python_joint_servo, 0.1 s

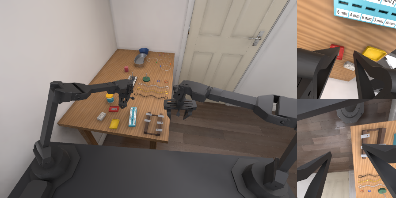R joints 56 16 86 0 79 54, 298 -111 187, -1 -1 -100, -4 100 -1, 66. L joints 38 35 79 -15 77 133, 453 229 77, 1 31 -95, -100 0 -1, 30. Camera -126 6 730, 71 5 -70, 8 -100 0
right.servo_j([0.985, 0.280, 1.496, -0.001, 1.380, 0.946])
right.gripper.move(0.066)
left.servo_j([0.661, 0.611, 1.377, -0.261, 1.349, 2.315])
left.gripper.move(0.030)

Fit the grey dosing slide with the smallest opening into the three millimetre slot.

right.servo_j([0.985, 0.267, 1.517, -0.001, 1.372, 0.946])
left.servo_j([0.729, 0.604, 1.354, -0.187, 1.323, 2.317])
